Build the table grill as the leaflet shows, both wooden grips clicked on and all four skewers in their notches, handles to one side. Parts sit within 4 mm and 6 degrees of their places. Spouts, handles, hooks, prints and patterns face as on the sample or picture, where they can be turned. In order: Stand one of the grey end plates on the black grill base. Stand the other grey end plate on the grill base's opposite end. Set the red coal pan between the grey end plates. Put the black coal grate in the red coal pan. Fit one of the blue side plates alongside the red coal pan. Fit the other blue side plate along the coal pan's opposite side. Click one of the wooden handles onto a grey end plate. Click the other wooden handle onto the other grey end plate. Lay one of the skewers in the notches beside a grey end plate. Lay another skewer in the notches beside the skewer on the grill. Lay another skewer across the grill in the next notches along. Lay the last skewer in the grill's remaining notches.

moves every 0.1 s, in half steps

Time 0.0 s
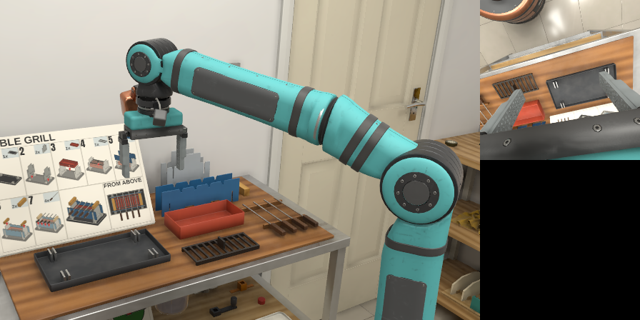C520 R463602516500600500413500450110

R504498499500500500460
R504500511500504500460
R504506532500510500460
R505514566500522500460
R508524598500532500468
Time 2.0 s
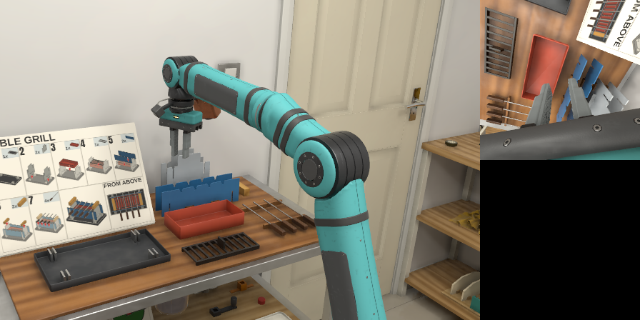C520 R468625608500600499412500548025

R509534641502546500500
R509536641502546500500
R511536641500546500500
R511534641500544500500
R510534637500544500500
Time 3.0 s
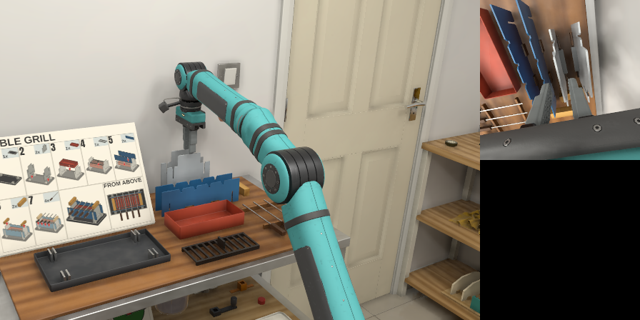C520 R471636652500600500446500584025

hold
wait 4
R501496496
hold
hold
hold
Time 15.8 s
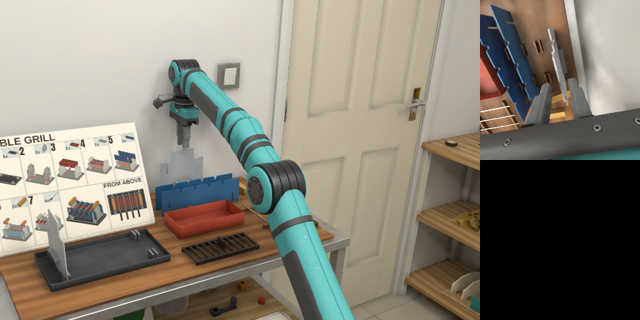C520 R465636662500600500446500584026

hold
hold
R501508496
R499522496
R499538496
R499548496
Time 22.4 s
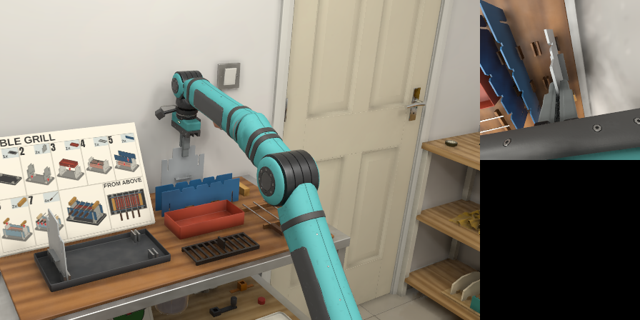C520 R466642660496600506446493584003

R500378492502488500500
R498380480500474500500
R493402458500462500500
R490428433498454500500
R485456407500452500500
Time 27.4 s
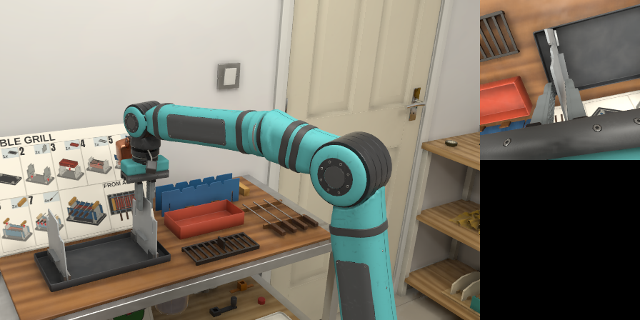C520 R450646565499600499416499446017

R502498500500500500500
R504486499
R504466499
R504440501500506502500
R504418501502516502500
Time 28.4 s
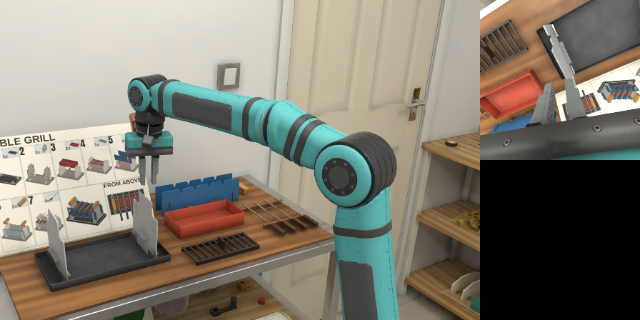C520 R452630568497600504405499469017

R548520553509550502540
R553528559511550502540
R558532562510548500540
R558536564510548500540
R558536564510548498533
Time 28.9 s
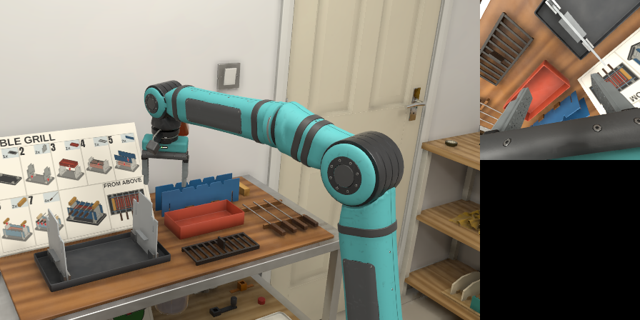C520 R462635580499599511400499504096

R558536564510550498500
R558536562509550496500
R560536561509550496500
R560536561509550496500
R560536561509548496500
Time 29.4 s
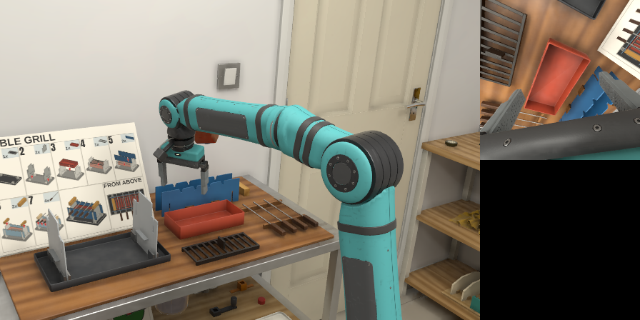C520 R474643592506598516408499538110

R560536561509548494500
R554536556509548494500
R551538549509548492500
R541544539509548492500
R535556530507550493500
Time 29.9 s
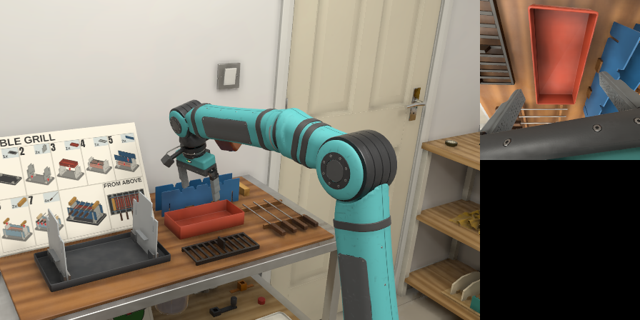C520 R484651603516597519426499567110

R525564521507546493500
R517562511505540493500
R509548504503528495500
hold
hold
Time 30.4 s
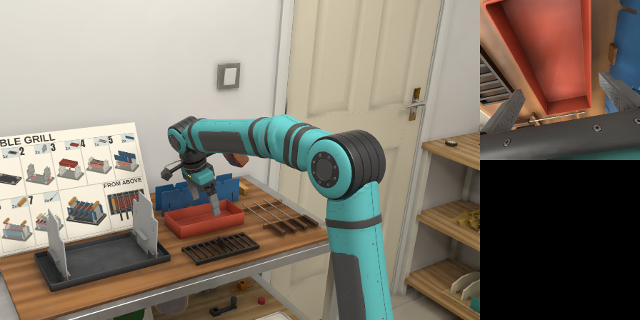C520 R487663606524596516445500584110

hold
R502498498
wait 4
R500498498
hold
hold
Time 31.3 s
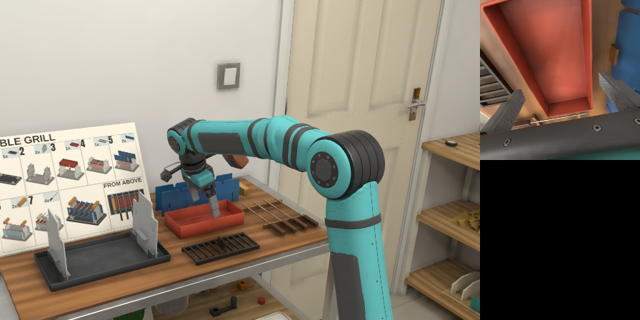C520 R487663606525596516446500584110

R502516498
R502532500500502500500
R502546500
R502546500
R502534498
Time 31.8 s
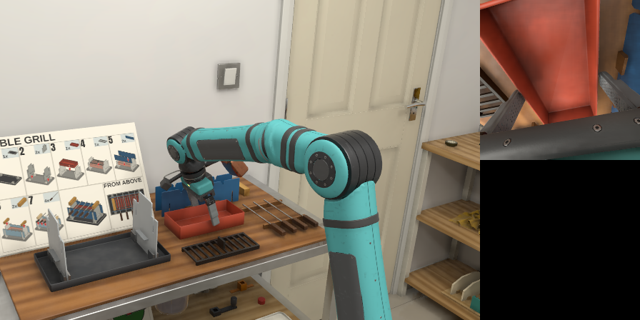C520 R487671606525596516447500585110

hold
hold
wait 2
R502498500500500500460
R502498500500500500460
R502498500500500500460
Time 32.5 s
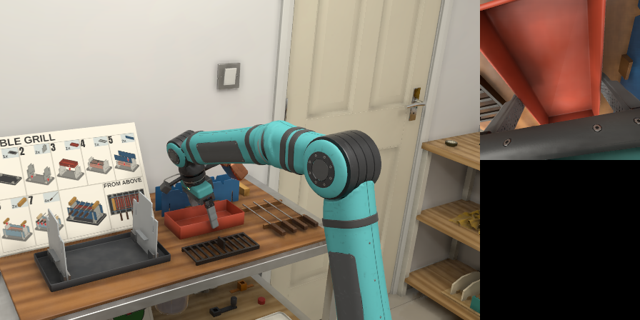C520 R487672606525596516447500585102

R502498500500500500490
R502486500500500500490
R502464500500500500490
R502432498
R502394498
R501368496
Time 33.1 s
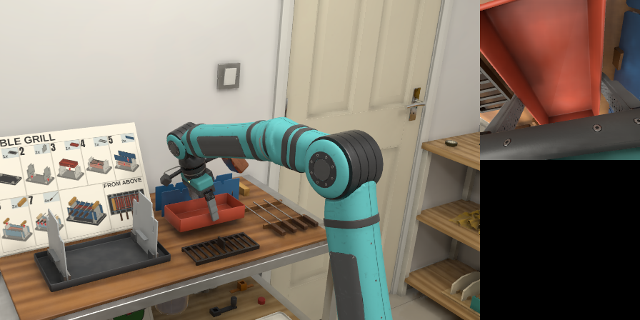C520 R487664606525596516447500585102

R499352496
R489356486
R473366469
R450390445
R431416422
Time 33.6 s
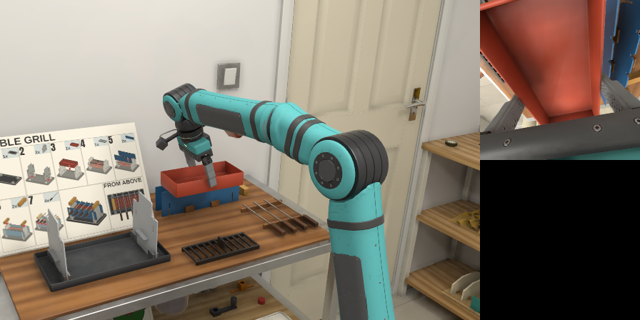C520 R484637602525596516447500585102

R415440405
R408454399
R403462397
R401464398
R397466399
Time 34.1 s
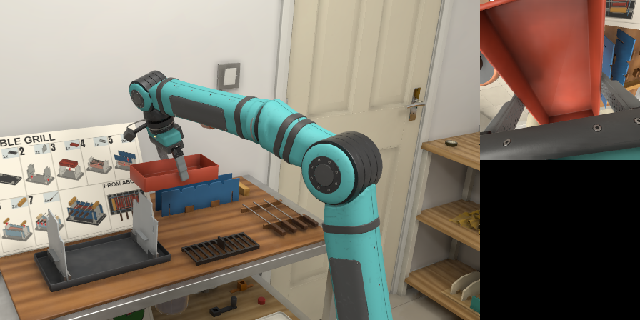C520 R465628583525595516447500585102

R397468399
R396472401
R394474401
R392476404
R393478406
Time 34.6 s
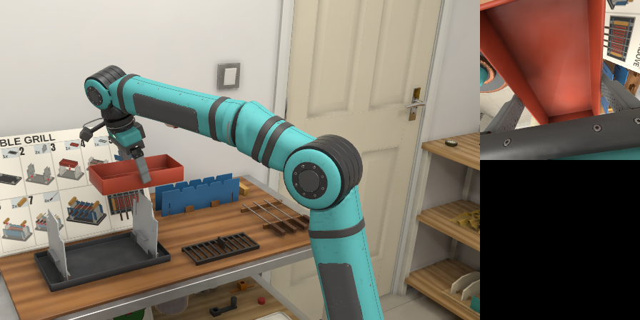C520 R444622563525595516447500585102

R401496416
R416522429
R441546451
R465556470
R485546487
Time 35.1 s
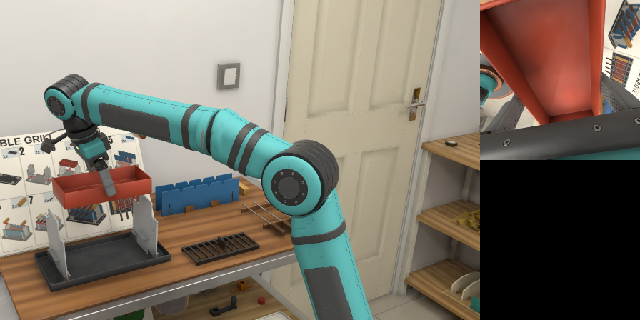C520 R427627550525595516447500584102

R497526495
hold
hold
hold
R502496500
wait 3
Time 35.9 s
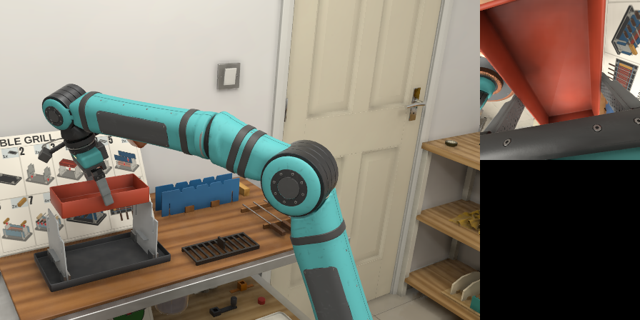C520 R427632550525596516447500585102

hold
R504506499
R504518501
R504532501
R504542499
R504554499
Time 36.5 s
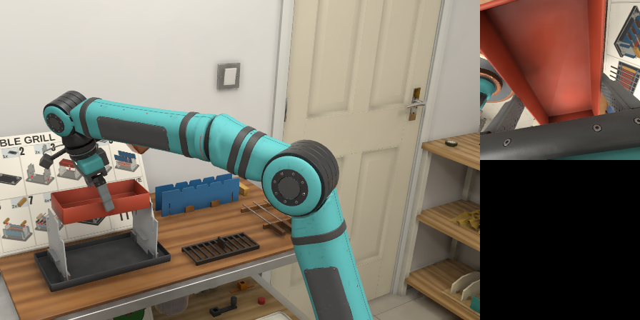C520 R427637550525596516447500585102

R504564497
R502572500
R502574500
R502572500
R504568499
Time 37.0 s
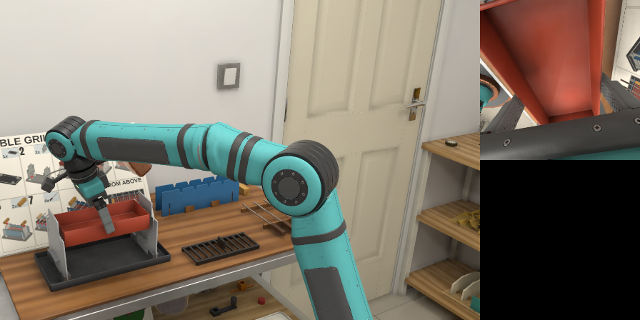C520 R427651550525596516447500585102

R504556497
R504540497
R502522498
hold
R502500500
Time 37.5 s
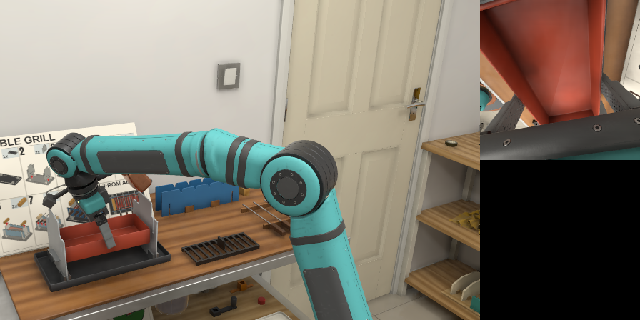C520 R427660550525596516447500585102

hold
hold
hold
R502502500500500500510
hold
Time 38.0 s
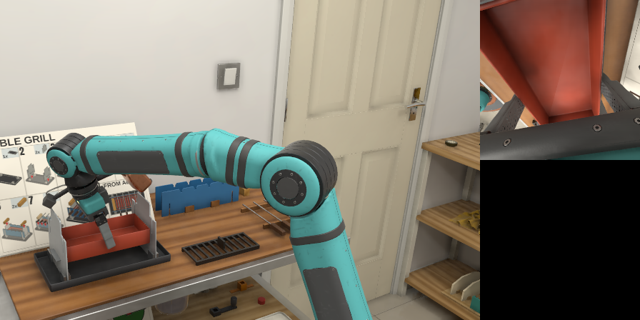C520 R427660550525596516447500585103

hold
hold
R504492499
R504474499
R504452499500498500500
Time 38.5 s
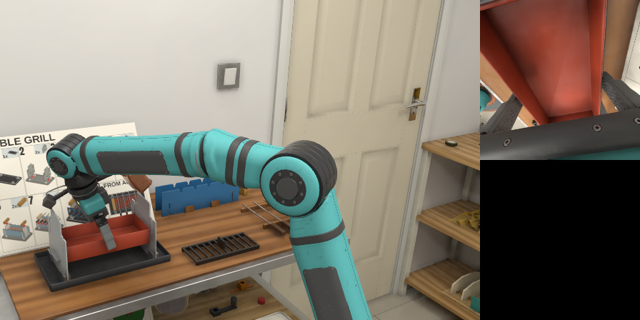C520 R427660550525596516447500585110

R510424498498486502500
R519410494497474505460
R544418485495460507460
R568438474495454507460
R597468464495452507460
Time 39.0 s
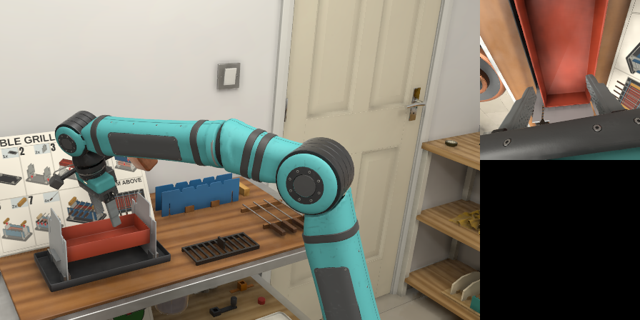C520 R432646548519597517432500573067

R614490458493452507463
R626504456493452506500
R630510459493450506500
R628512466493450504500
R624512477493452504500
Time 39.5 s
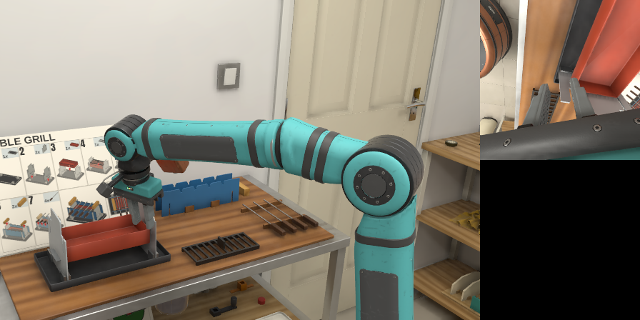C520 R456646540509598518411500546030

R616512488493452504500
R609512502490452502500
R602512518490450502500
R596512531490450502500
R591514545492452502500
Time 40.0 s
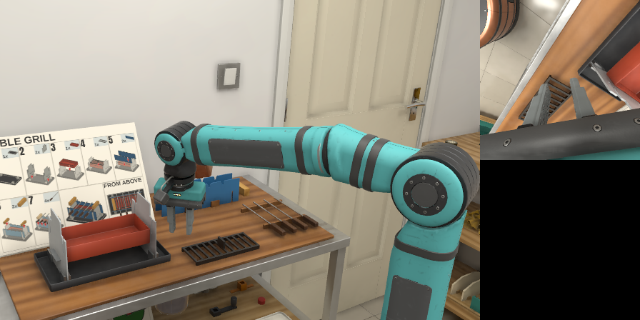C520 R478649541502599513401500513030

R585514556492452500500
R578514572492452500500
R571514586491450498500
R565516597491450498500
R558522602493450497500
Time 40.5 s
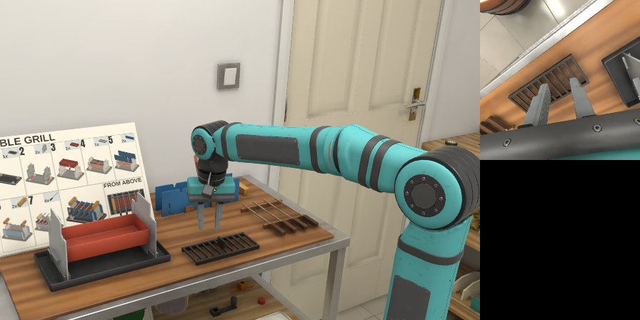C520 R493652555499600506402500478030

R548540592493452497500
R536556574493454495500
R524564548493460495500
R513560526495468497500
R508540511
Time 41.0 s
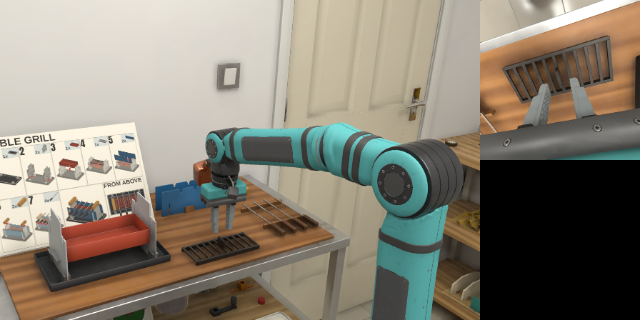C520 R500663570500600500414500450030

hold
R502504500
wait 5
R500496498
hold
hold
R500498498
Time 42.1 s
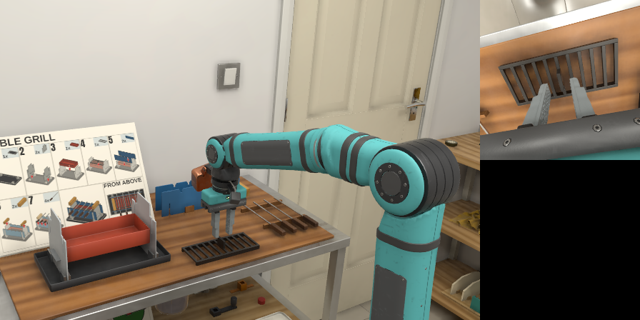C520 R500665570500600500415500447030

hold
hold
R500514498
R500530498
R500542498
R502542500
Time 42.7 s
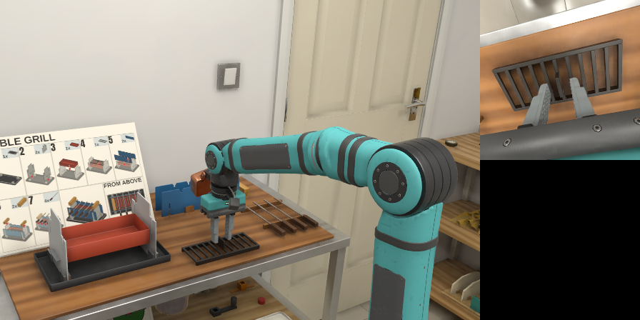C520 R500670570500600500415500447030

R502528500
hold
hold
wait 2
R500498498500498500470
hold
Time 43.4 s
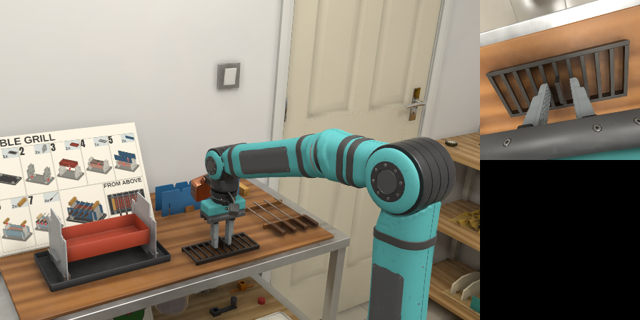C520 R500673570500600500416500446030

hold
R502498500500500500500
hold
hold
hold
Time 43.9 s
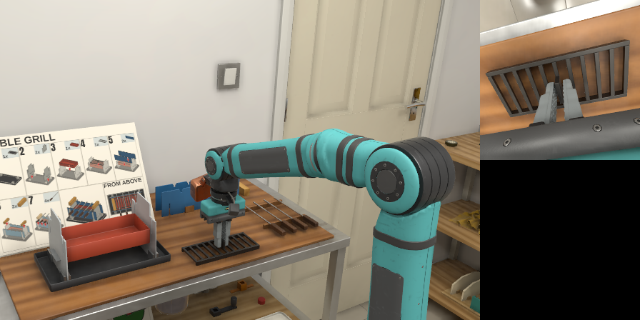C520 R500673570500600500416500446005

hold
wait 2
R502486498
R502466498
R502434498
R502398498
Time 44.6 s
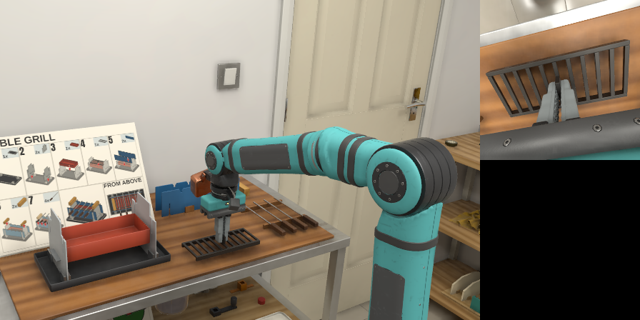C520 R500668570500600500416500446006

R500370500
R502356498
R497354496
R489358494
R467378486
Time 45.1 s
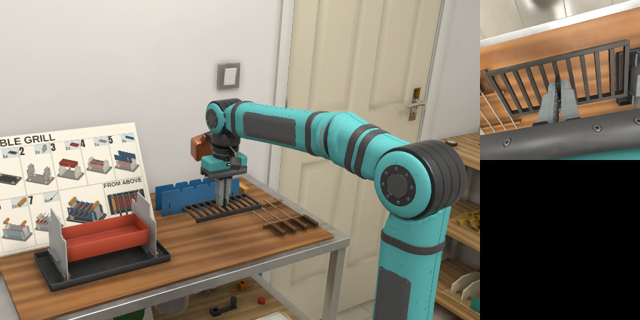C520 R499640570500600500416500446006

R434406475
R405440464
R382468455
R371484451
R367492448
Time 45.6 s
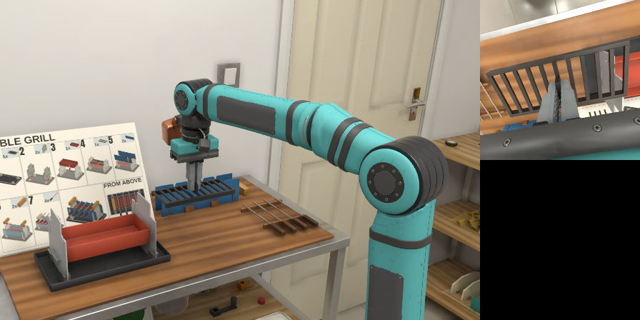C520 R478630562501600500416501446006

R365494448
R365496448
R365494450
R366496452
R366494454
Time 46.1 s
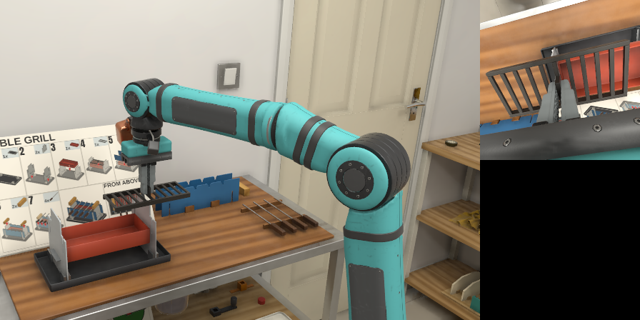C520 R451630553501600500416501446006

R365496458
R375494469
R394494481
R425502493
R456518503
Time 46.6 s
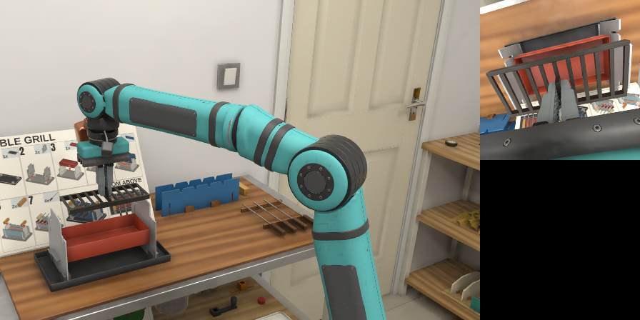C520 R428630548500600500416501446006

R479546506
R493576506
R498588502
R502582500
R502556500
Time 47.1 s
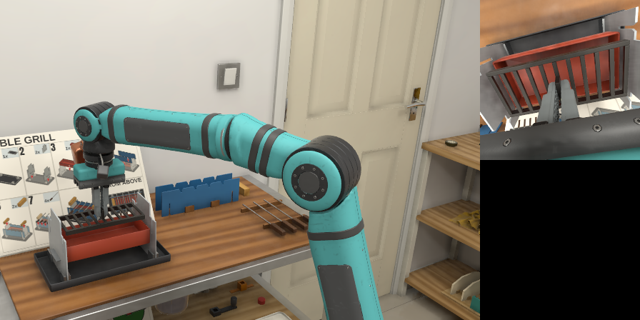C520 R426646549500600500416500446006

R504530499
hold
hold
R502494500
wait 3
R504494499
hold
hold
R504506501
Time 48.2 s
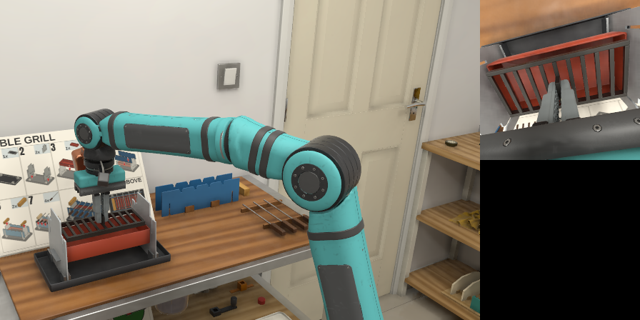C520 R426649549500600500416500446006

R505520503
R505538503498500500500
R502548502
R502548500
R502538500
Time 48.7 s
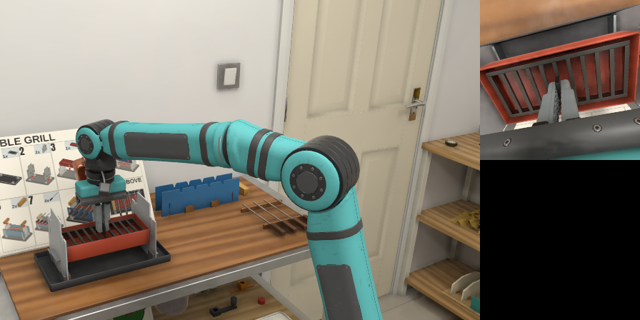C520 R426656550500600499416500446006

R504524499
hold
hold
hold
hold
R502498500500500500514
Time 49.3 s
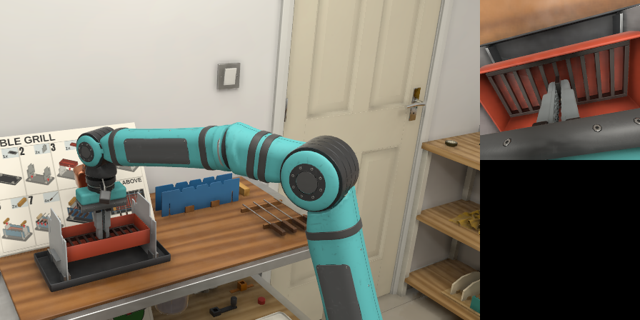C520 R426660550500600500416500446006

hold
hold
hold
R502494500
R502476500
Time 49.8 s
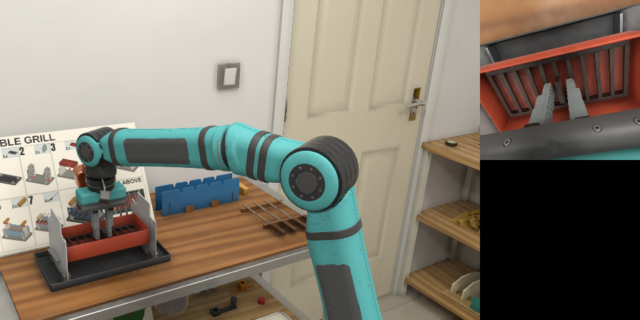C520 R426660550500600500416500446020

R502452500
R502418498
R504390499500502500500
R507380505500514500500
R513384516500528500500
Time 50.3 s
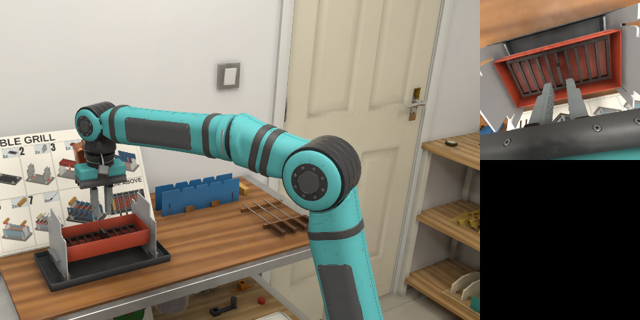C520 R427642550500600500414500449020

R528410535500540500500
R540438555500546500500
R557470578500548500500
R566490595500548500506
R575506605500548500500
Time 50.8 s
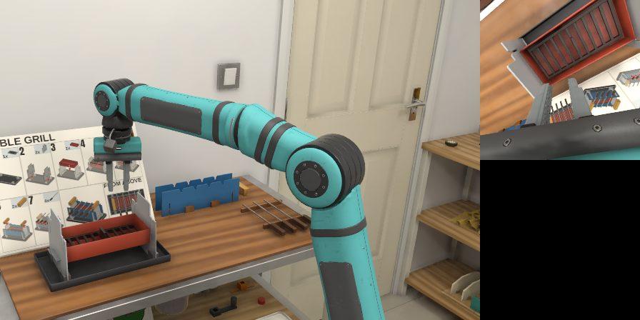C520 R436633563500600499402500479026

R577510609500548500500
R578514611500548500500
R578512611502550500500
R578514611502550500500
R578512611502550500500
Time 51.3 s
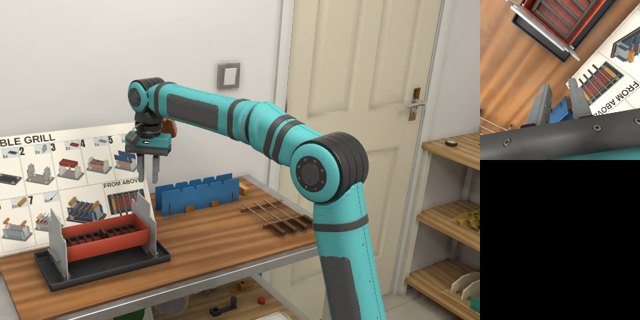C520 R451636586499600500401499514026

R578512611502548500500
R578512611500548500500
R578512611500548500500
R576514611500548500500
R576514611502548498500
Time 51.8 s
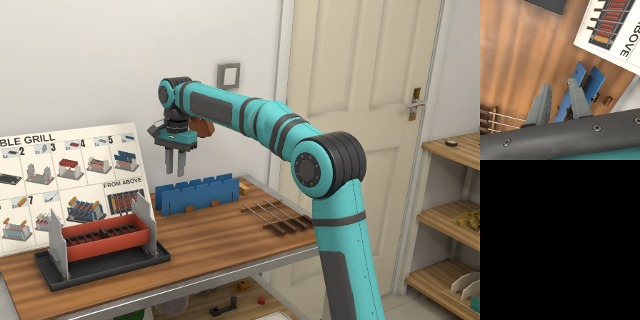C520 R466639608499600499411499546026

R577514609502548498500
R575516607502550498500
R572522602500550500500
R560538586500548500500
R549556568500546500500
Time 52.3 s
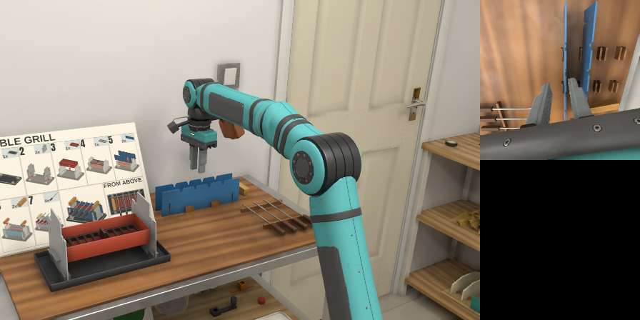C520 R480644629499600499432500574026

R531562541502540500500
R517558521502532500500
R508538509
hold
hold
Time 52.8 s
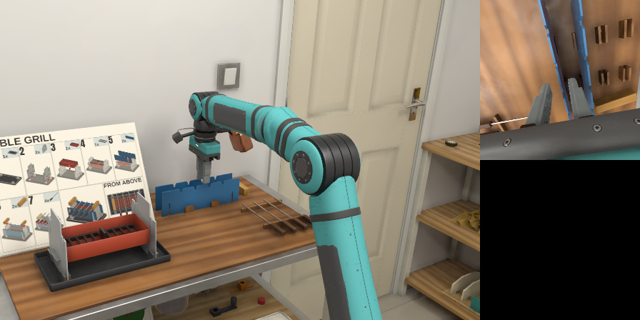C520 R483654633500600500446500584026

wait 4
R499498496
hold
hold
R500496498
hold
hold
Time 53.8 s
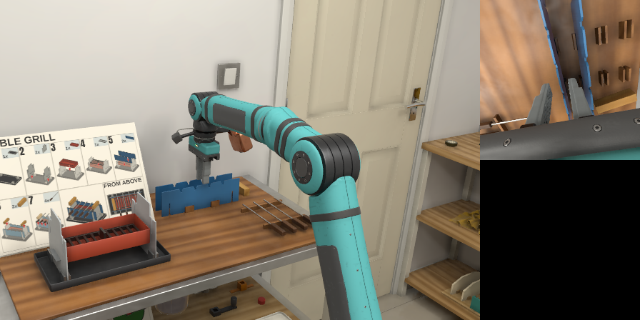C520 R483654633500600500446500584026

R500516498500502500500
R500534498
R500546498
R502546498
R502532498
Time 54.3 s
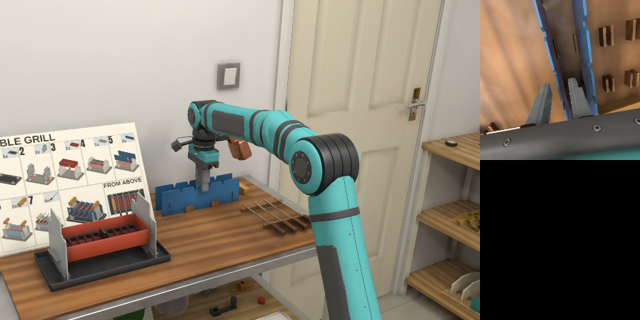C520 R483661633500600500447500585026

hold
hold
hold
hold
R500496500500500500474
hold
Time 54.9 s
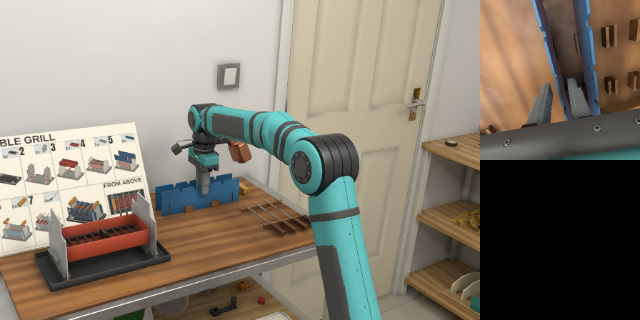C520 R483663633500600500447500585013

hold
hold
R502486498
R502466498
R499434496
